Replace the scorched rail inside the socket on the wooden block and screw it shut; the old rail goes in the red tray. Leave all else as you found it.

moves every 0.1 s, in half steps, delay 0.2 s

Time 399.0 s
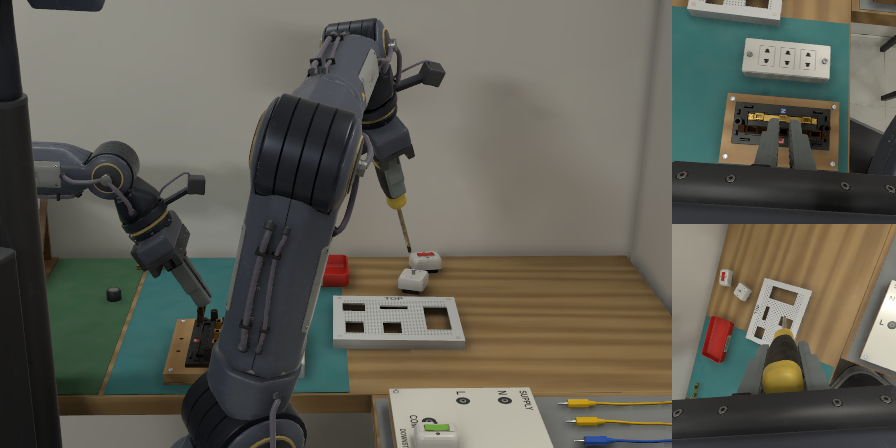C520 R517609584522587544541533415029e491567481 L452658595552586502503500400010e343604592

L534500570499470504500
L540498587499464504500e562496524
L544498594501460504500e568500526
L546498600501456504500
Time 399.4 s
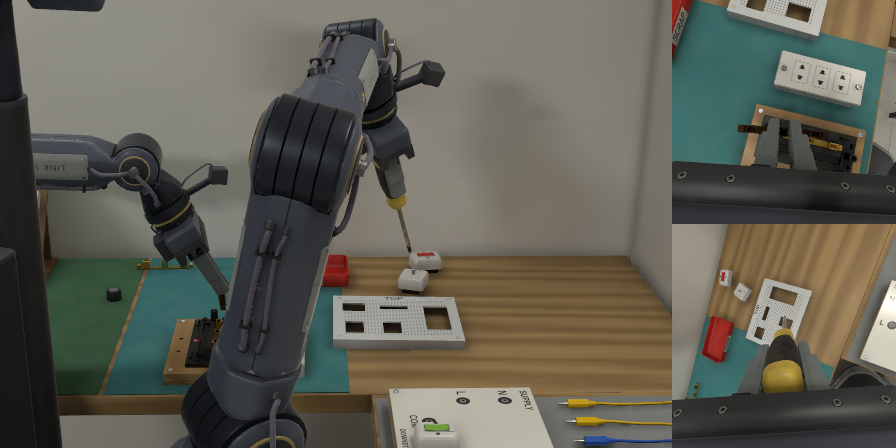C520 R517609584522587544541533415029e491567481 L458658608548587509521499402010e351602594

L546498600501458504500
L546498600502458501500
L545498598504458499500
L545496598504456499500
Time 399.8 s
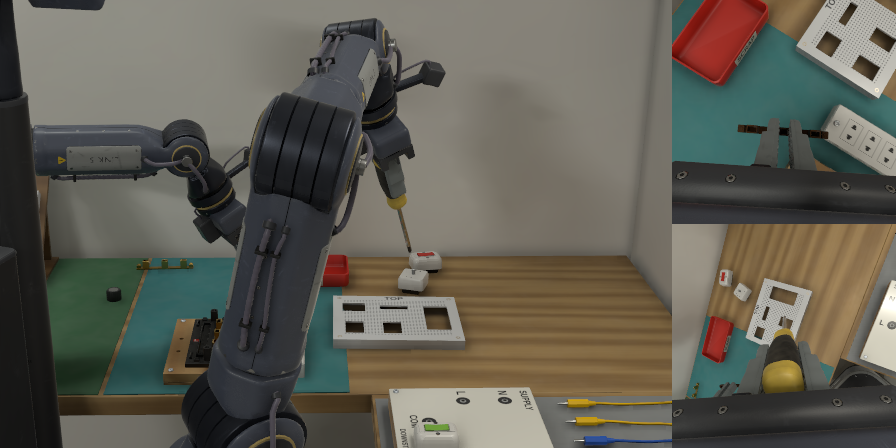C520 R517609584522587544541533415029e491567481 L469658630540589523551499414010e367603599

L546496600505456497500
L545500596505460497500
L541502591505462495500
L533510572505468497500
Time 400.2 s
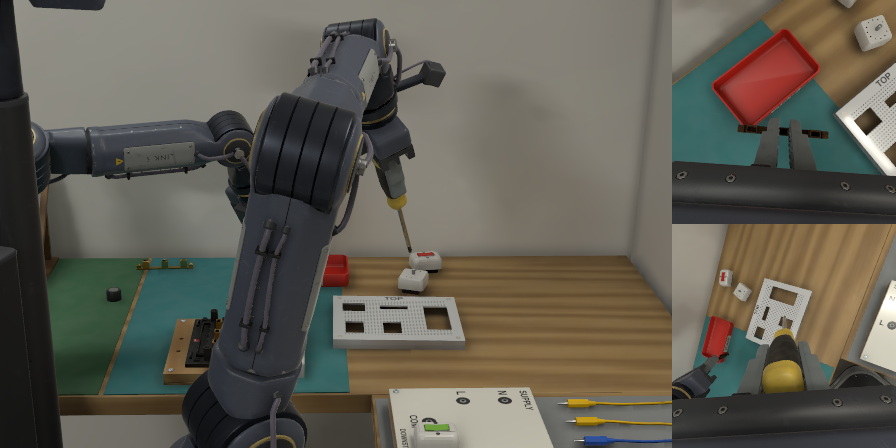C520 R517609584522587544541533415029e491567481 L479658652531588536575500434010e385606602

L521516550505478497500
L511518528503488497500
L503516512
hold
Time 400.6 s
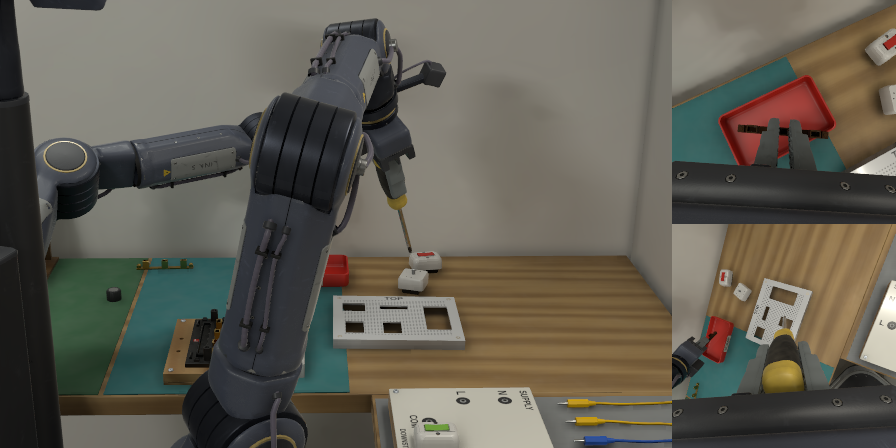C520 R518609584522587544541533415029e491567481 L486661666525586544587500451010e402613602

hold
hold
L498510500
L497522505
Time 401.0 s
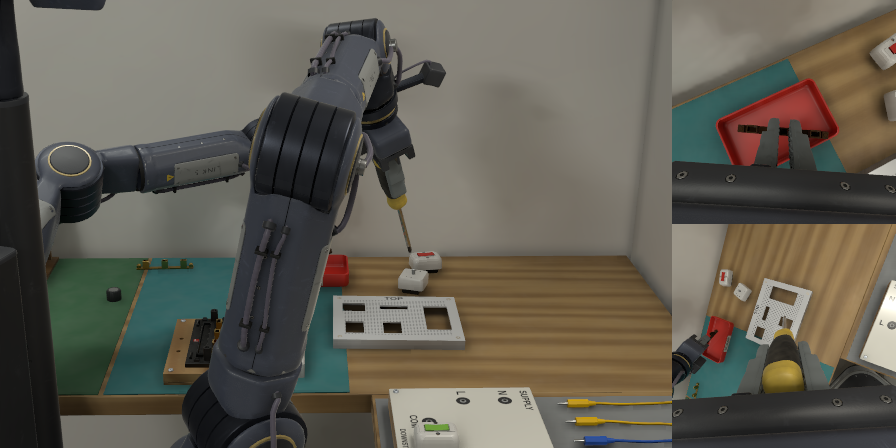C520 R517609584522587544541533415029e491567481 L486663667525586545587500452010e403615602

R498498499 L498534507502498500500
L498540507
L497542505
L497536503
